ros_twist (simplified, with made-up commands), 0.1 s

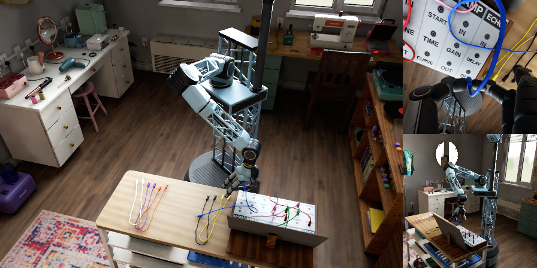R 335 550 106, 6 -2 -100, 88 -47 6, 5, tips 0 -16 157, 30 99 175, 0 12 159, -30 103 173. Base. Camera 1189 1318 1410, -46 -62 -63, -80 60 0

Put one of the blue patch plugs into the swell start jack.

twist: {linear: {x: 0.000, y: 0.009, z: 0.187}, angular: {x: 0.01, y: -0.01, z: -0.17}}
gripper: {position: 0.000}
thumb: {thumb_x: 0.000, thumb_y: 0.000, thumb_z: 0.000}
index: {index_x: 0.000, index_y: 0.000, index_z: 0.000}
middle: {middle_x: 0.000, middle_y: 0.000, middle_z: 0.000}
ring: {ring_x: 0.000, ring_y: -0.011, ring_z: 0.005}
cmd_vel: {linear: {x: 0.000, y: 0.000}, angular: {z: 0.00}}
